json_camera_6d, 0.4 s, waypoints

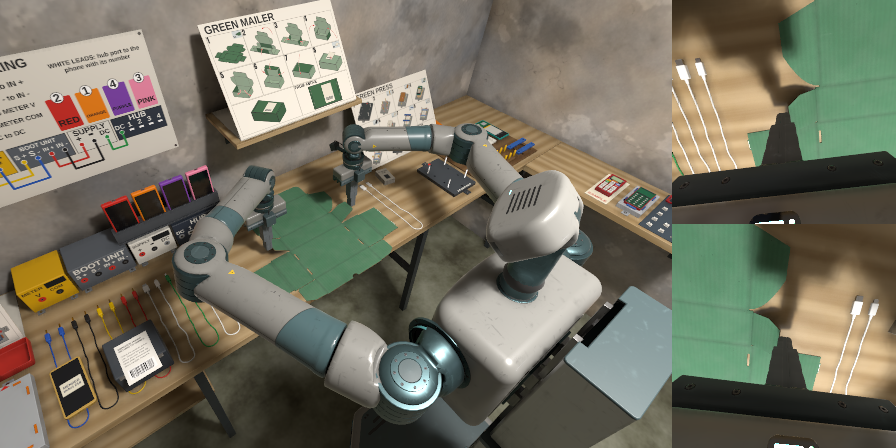R 53 -79 1341, -1 69 72, 79 -44 43, 0. L -215 66 1193, -4 71 71, 79 -41 46, 0. Base. Camera 951, 2 -70 -71
{"right": {"position": [0.053, -0.079, 1.341], "rotation": [-0.610, -0.575, 0.545, 0.793, -0.437, 0.426], "gripper": 0.000}, "left": {"position": [-0.215, 0.066, 1.193], "rotation": [-0.616, -0.574, 0.540, 0.787, -0.414, 0.457], "gripper": 0.000}, "base": [0.000, 0.000, 0.000]}

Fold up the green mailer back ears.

{"right": {"position": [0.069, -0.066, 1.371], "rotation": [-0.612, -0.574, 0.544, 0.782, -0.332, 0.528], "gripper": 0.000}, "left": {"position": [-0.229, 0.095, 1.206], "rotation": [-0.615, -0.572, 0.543, 0.788, -0.426, 0.445], "gripper": 0.000}, "base": [0.000, 0.000, 0.000]}
